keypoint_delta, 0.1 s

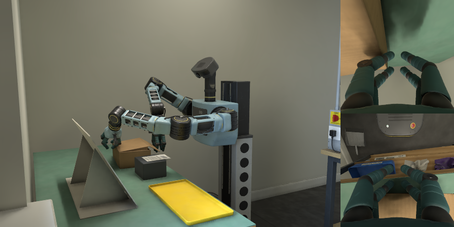R -66 410 1643, 3 100 2, 32 0 -95, 13, tips 19 -15 131, 19 14 131, -19 16 132, -19 -15 132. L -316 361 1549, -30 76 57, -92 -8 -38, 11, tips 19 14 131, 19 -13 131, -19 -15 131, -19 14 131. Base. Camera 456, 0 13 99, 100 1 0

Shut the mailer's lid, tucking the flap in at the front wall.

R480469493493501501496501493t500500500i500500500m500498499r500500499 L501502501490499495508500503t500500500i500490502m500500500r500500500 B500500500
